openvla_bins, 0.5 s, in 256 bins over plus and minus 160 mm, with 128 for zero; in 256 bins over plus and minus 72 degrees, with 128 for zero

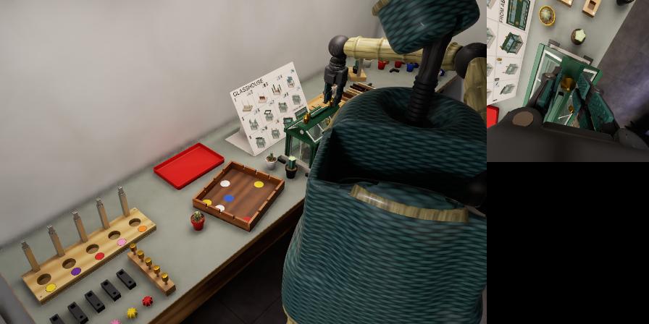R 372 -263 1756, 1 78 63, 79 37 -48, 30. Base. Camera 1134, 0 -79 -62

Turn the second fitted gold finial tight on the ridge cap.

128 128 128 127 50 65 68 128 128 128
